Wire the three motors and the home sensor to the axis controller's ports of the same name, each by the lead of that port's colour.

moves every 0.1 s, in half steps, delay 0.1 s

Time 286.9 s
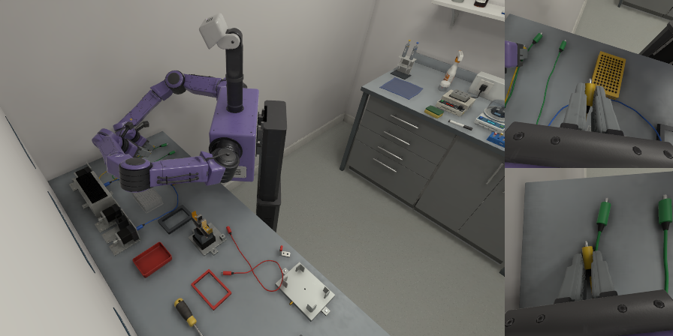C544 R374769567533586540577500436014e417682586 L391729510545573551575500434013e416669417

R500400500 L500454500
R502378500 L502448500
R502372500500500500500 L502444500
R502382500 L502446500
R502416500 L500460500
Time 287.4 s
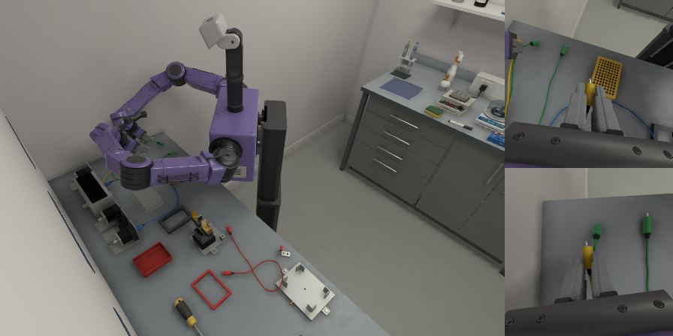C544 R374753567532586539577500436014e420672589 L391721510545573551575500434013e417666417

R502452500
hold
L500498500
hold
hold
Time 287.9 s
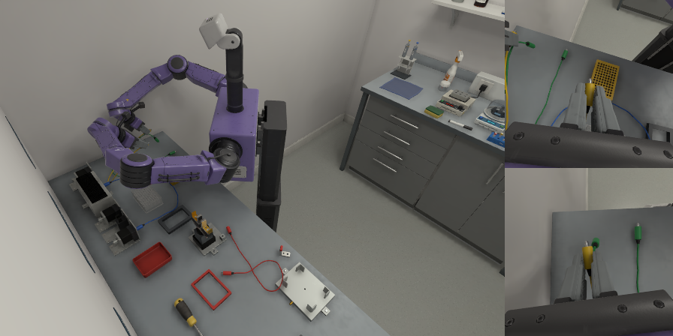C544 R374742567533586539577500436014e421665589 L391716510545573551575500434013e418664417

hold
hold
hold
hold
hold
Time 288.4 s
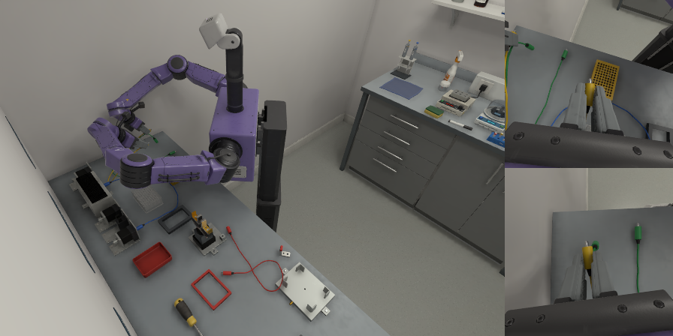C544 R374742567533586539577500436014e421665589 L391716510545573551575500434013e418664417

hold
hold
hold
hold
hold
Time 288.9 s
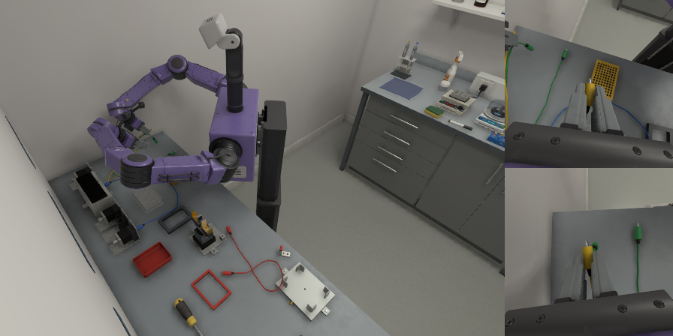C544 R374742567533586539577500436014e421665589 L391716510545573551575500434013e418664417

hold
hold
hold
hold
hold
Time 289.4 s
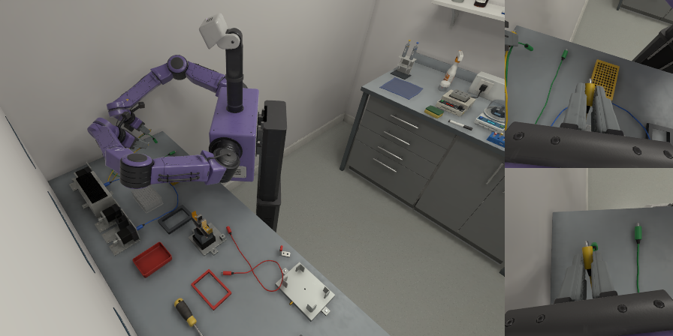C544 R374742567533586539577500436014e421665589 L391716510545573551575500434013e418664417

hold
hold
hold
hold
hold
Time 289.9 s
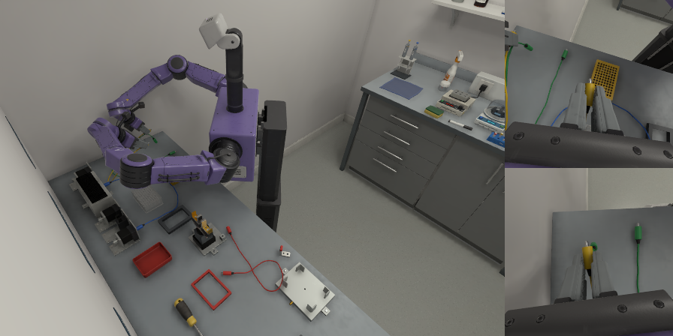C544 R374742567533586539577500436014e421665589 L391716510545573551575500434013e418664417

hold
hold
hold
hold
hold
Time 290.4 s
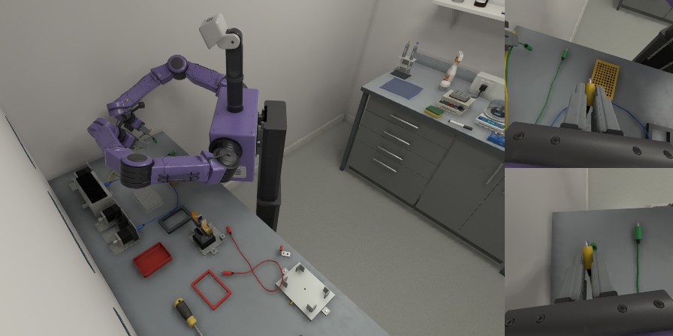C544 R374742567533586539577500436014e421665589 L391716510545573551575500434013e418664417

hold
hold
hold
hold
hold
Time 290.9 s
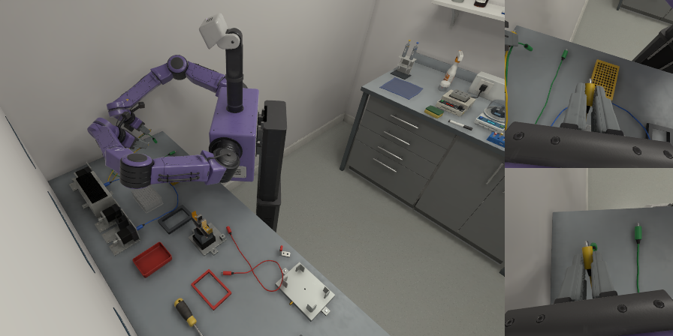C544 R374742567533586539577500436014e421665589 L391716510545573551575500434013e418664417

hold
hold
hold
hold
hold
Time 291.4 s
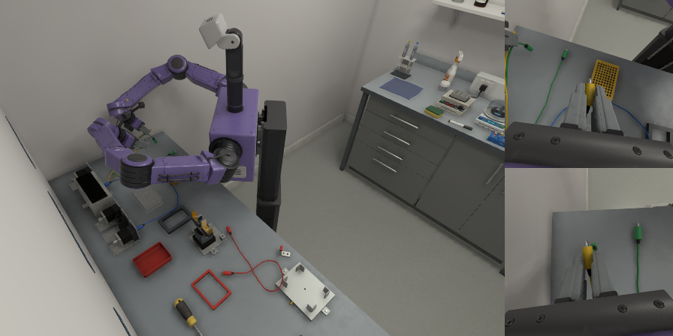C544 R374742567533586539577500436014e421665589 L391716510545573551575500434013e418664417

hold
hold
hold
hold
hold
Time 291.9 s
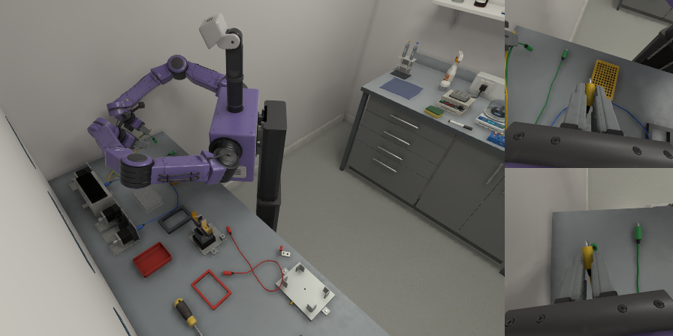C544 R374742567533586539577500436014e421665589 L391716510545573551575500434013e418664417

hold
hold
hold
hold
hold
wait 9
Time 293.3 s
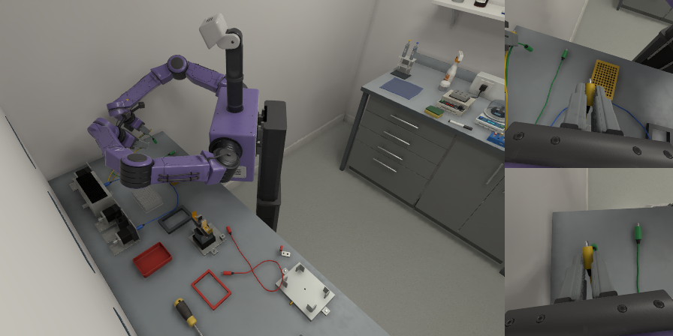C544 R374742567533586539577500436014e421665589 L391716510545573551575500434013e418664417

hold
hold
hold
hold
hold
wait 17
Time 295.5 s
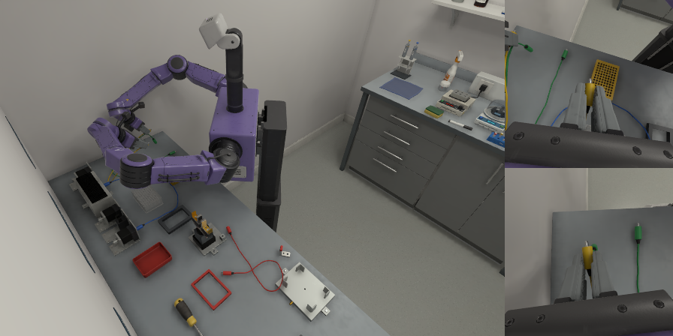C544 R374742567533586539577500436014e421665589 L391716510545573551575500434013e418664417

hold
hold
hold
hold
hold
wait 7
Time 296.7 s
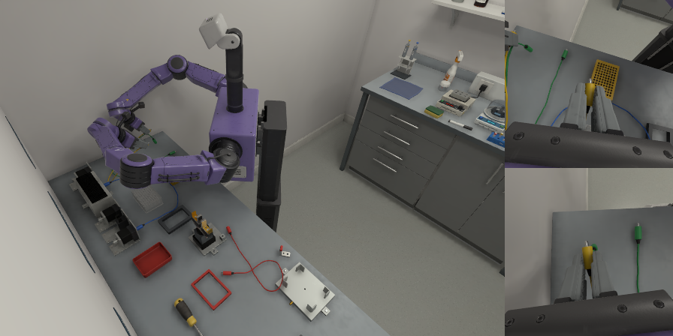C544 R374742567533586539577500436014e421665589 L391716510545573551575500434013e418664417

hold
hold
hold
hold
hold
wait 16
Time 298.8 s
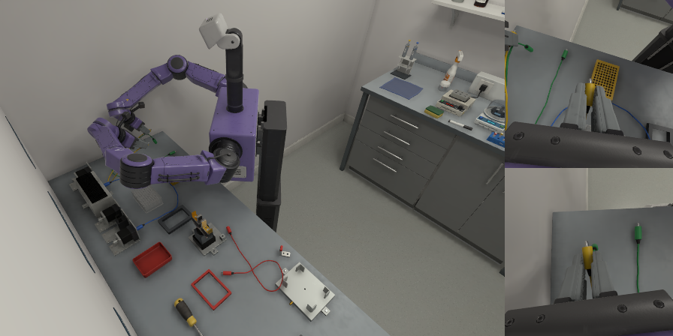C544 R374742567533586539577500436014e421665589 L391716510545573551575500434013e418664417

hold
R500522500
R498546498
R498570494
R493584487
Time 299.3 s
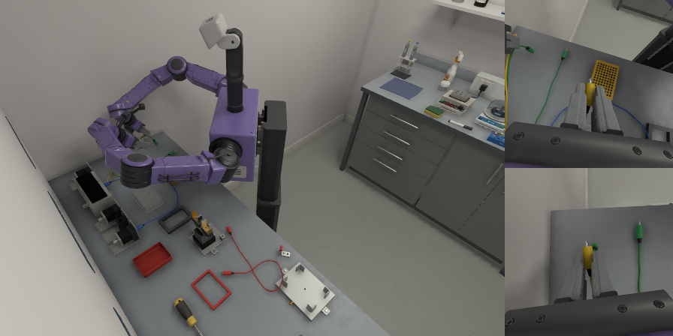C544 R374746567533586539577500436014e421667589 L391716510545573551575500434013e418664417

R490588479
R488588471
R487580469
R488572473
R490560479
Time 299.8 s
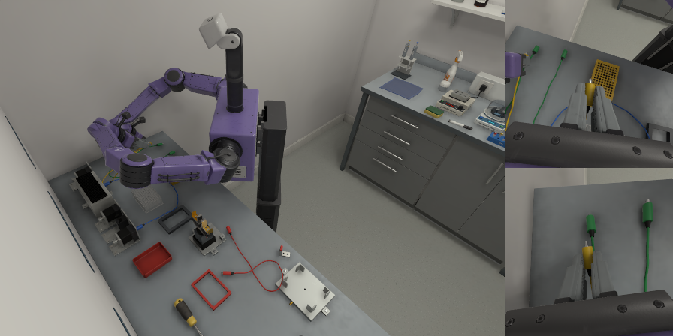C544 R372762562533586540577500436014e417678584 L391716510545573551575500434013e418664417

R493548485
R495532492
R498516496500500502510
hold
hold
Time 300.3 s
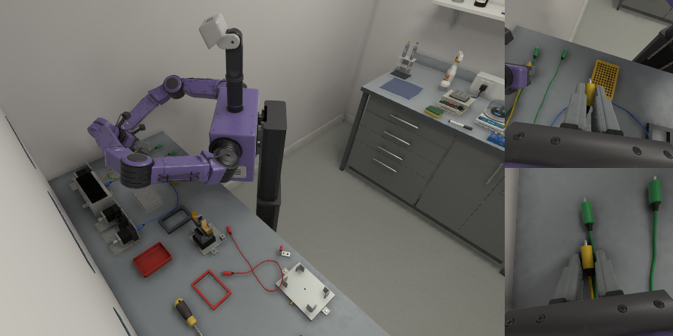C544 R371770560533586540577500436024e416685579 L391716510545573551575500434013e418664417

R500500500
hold
R500496500
R500494500
hold
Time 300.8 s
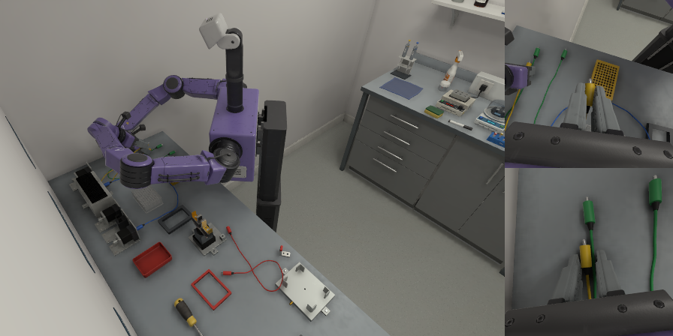C544 R371769560532586540577501436024e416685579 L391716510545573551575500434013e418664417

hold
hold
R500498500500500500476
hold
hold
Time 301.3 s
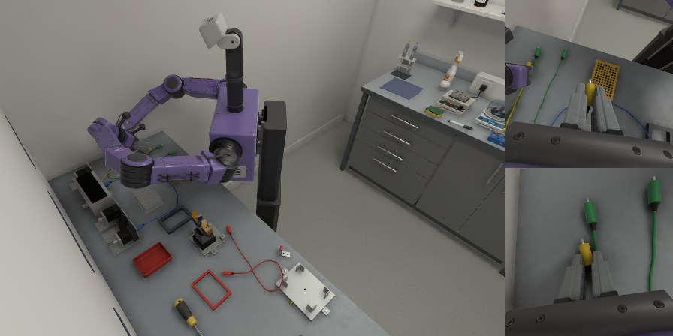C544 R371769560532586540577501436014e416684579 L391716510545573551575500434013e418664417

hold
R498500502
R491500511
R480500524
R473498532
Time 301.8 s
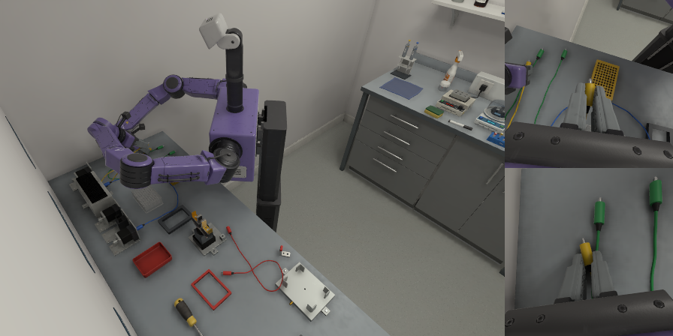C544 R370769561532586540577501436014e416685579 L391716510545573551575500434013e418664417

R469498535
R476498526
hold
hold
hold
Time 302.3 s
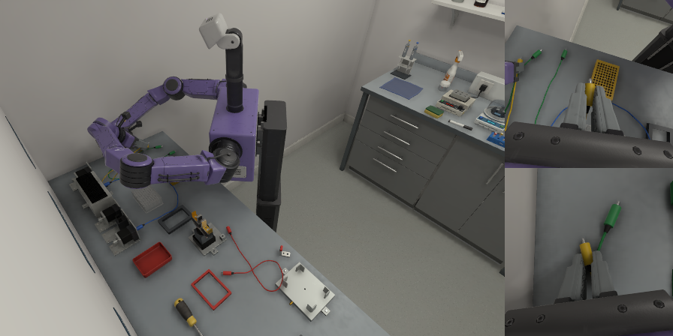C544 R366769566533586540577501436014e416686578 L391716510545573551575500434013e418664417

hold
hold
R500502502500500500522
hold
hold
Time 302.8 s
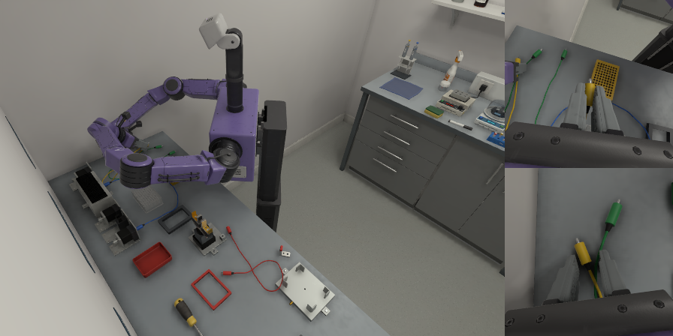C544 R366769566532586540577501436036e416686578 L391716510545573551575500434013e418664417

hold
R502498500
R502484500
R502468504
R507458511
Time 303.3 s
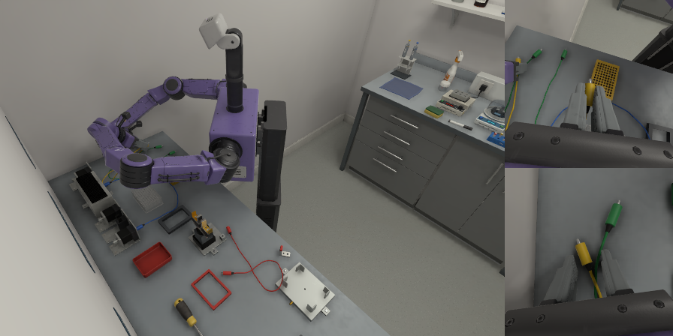C544 R366768566532586540577501436036e416686579 L391716510545573551575500434013e418664417

R511458517
R511470515
R509482509
hold
hold
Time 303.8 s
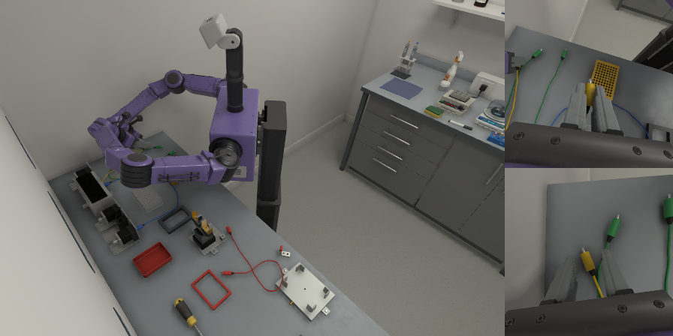C544 R367762568532586540577501436036e417680583 L391716510545573551575500434013e418664417

hold
hold
R503506514498486498489
R504514524498472498500
R506524530500464498500
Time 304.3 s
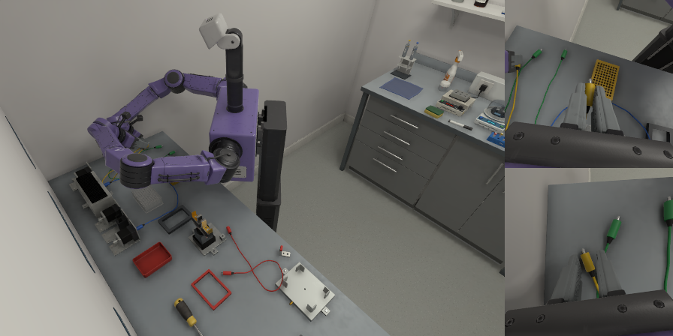C544 R368762569532586540579500438025e417680583 L391716510545573551575500434013e418664417

R506532528500464500500
R503536518500474500500
R503536510
hold
R500514500500498500521
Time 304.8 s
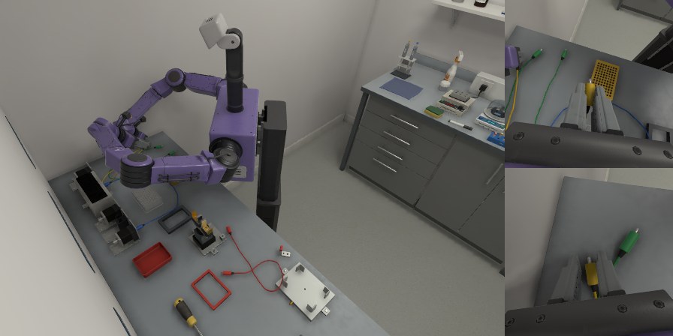C544 R368768573524586545589500454025e418680587 L391716510545573551575500434013e418664417

hold
R500502500
hold
R500500498
R497500492
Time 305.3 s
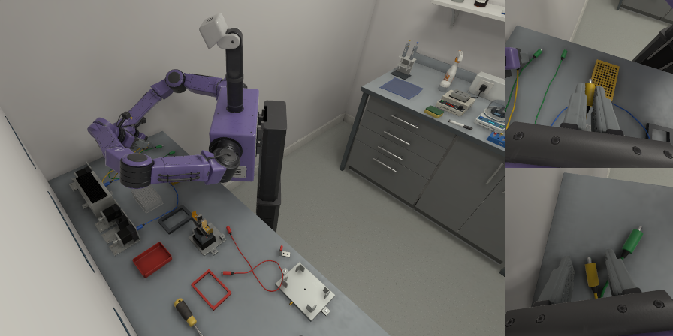C544 R368769573524586545589500454046e418682587 L391716510545573551575500434013e418664417

R493500483
R490500477
R488500477
R491500483
hold
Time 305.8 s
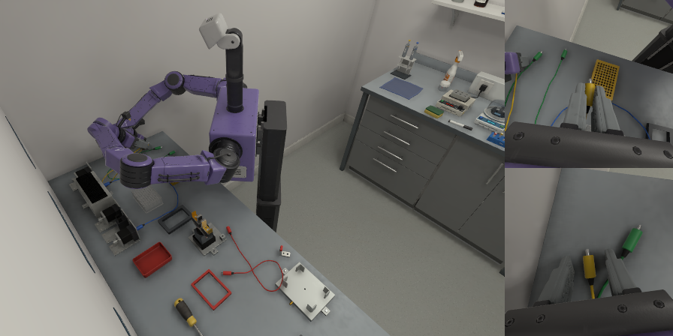C544 R367769570524586545589499454046e417683584 L391716510545573551575500434013e418664417

hold
hold
R500500500500500500460
R500500500500500500460
R500500500500500500475
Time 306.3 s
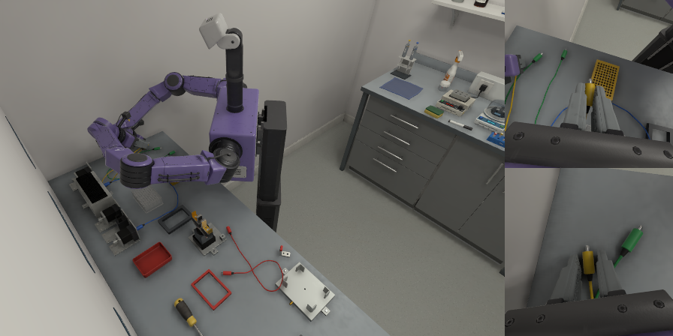C544 R366769569524586545589500454014e417683583 L391716510545573551575500434013e418664417

hold
hold
hold
R500466500 L500474494486486497500
R500430500500498500500 L499448486469470494500e522444504
R500388498494490498500 L500424478455454494500e536418503
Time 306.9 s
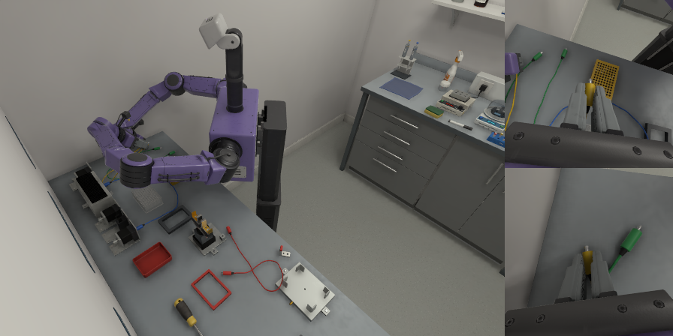C544 R366768569524586545589500454013e417683583 L391715510544574550577498436013e418664417

R502366496488478497500 L504416470449444494500
R499352492477460494500 L503414462448436496500
R495350490469444492500 L502416452448432496500
R493348485465434493500 L503424440450428498500
R493348483463428495500 L504434427450426500500
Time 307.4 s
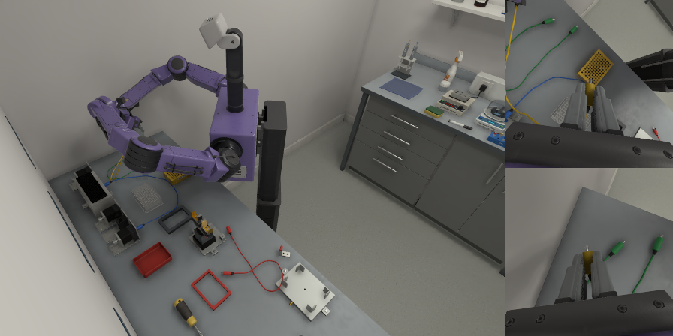C544 R366742568517590539596493475013e421667590 L391699503530588538594479474013e426648417

R492348479466424497500 L507446417454424502500
R492348477468422499500 L509460409456424506500
R490348471470420502500 L508474401459422509500e578454470
R485350461472420504500 L508490397461422511500e578462468
R479360444475420508500 L507508395465420513500e573474464
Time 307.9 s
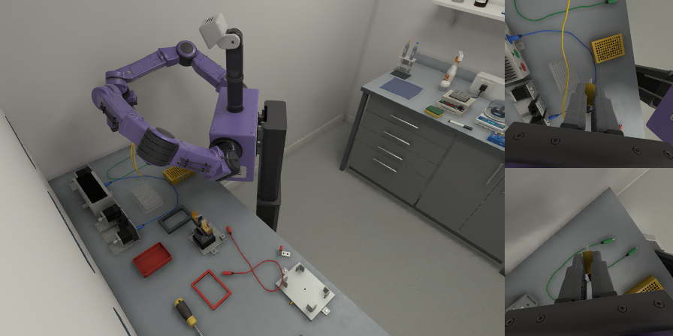C544 R364713564502597523596492527013e430652598 L392690487512597521594482529013e439637412

R474374422479420510500 L510524399467420517500e556498453
R465400394481418514500 L508542405469418519500e535524441
R457426373481418516500 L505556413472418522500e517542438
R452462357484418519500 L502572428476418526500e508542449
R450492352486418521500 L499584442480420530500e505528467
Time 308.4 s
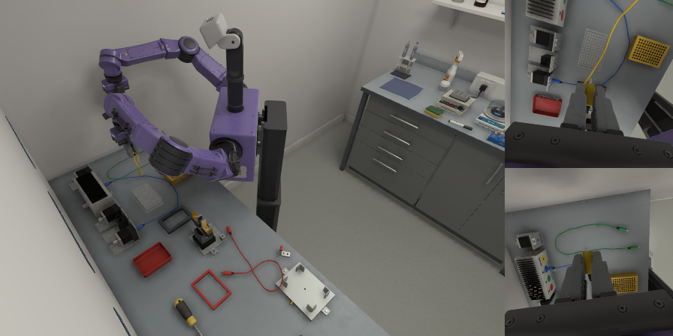C544 R358691546487599506568505573013e433646594 L394696468494600502566503576013e449637403

R452528355488420525500 L497590458483420534500e501514486
R457558367490420527500 L498594470487420535500
R463592389490420531500 L498594476489420539500
R471618412493422533500 L496596480493422541500
R477636438495422535500 L497596482496424545500
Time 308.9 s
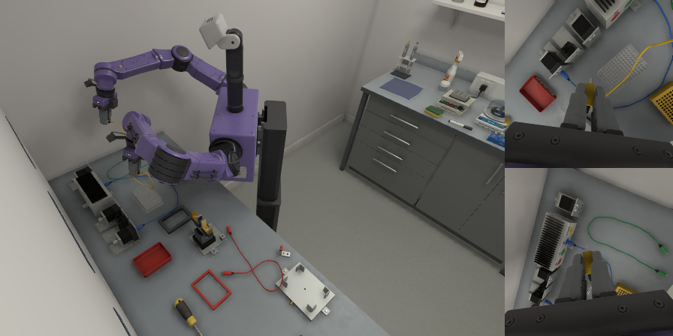C544 R349699521473596489520517596013e426652584 L393714460475595483515521597013e449641400

R484646457497424538500e482574548 L495596484498426548500
R489650469499426540500e486578549 L495594484500428550500
R492652473502426544500 L493594483502430552500
R490654473504428546500 L492596481506434554500
R488654473506432546500 L488598479508438551500
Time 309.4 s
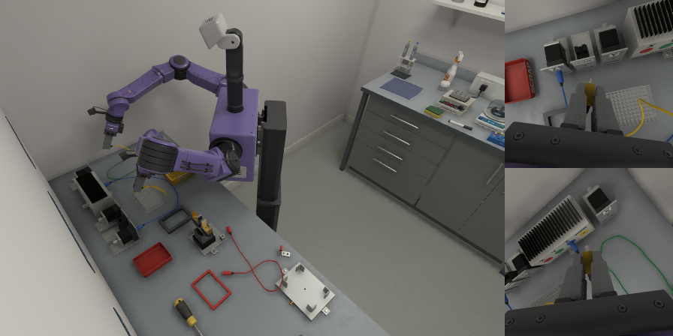C544 R346726512459587471467515593013e422666591 L392732457459584465462519591013e439641408

R484652471505442542500 L486600477508448548500
R480646472505454534500 L482600477507460538500
R478630472502470524500 L480594478504474526500
R478606476 L480580480
R484572481500494506500 L487554483
